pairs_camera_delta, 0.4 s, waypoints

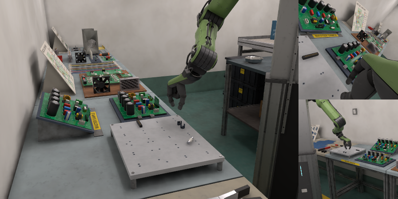R 102 20 1009, 1 93 37, -64 -28 72, 11, tips 15 29 124, 15 65 125, 6 44 74, -10 40 66. Base. Camera 414, -2 -94 -33

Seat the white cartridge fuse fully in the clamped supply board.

position x=+0 y=+0 z=+0 rotation rx=-0.1 ry=+0.0 rz=-0.1 grip=+1 thumb thumb_x=+0 thumb_y=+0 thumb_z=+0 index index_x=+0 index_y=+0 index_z=+0 ring ring_x=+0 ring_y=+0 ring_z=+0 | base forward=+0 left=+0 turn_left=+12.6
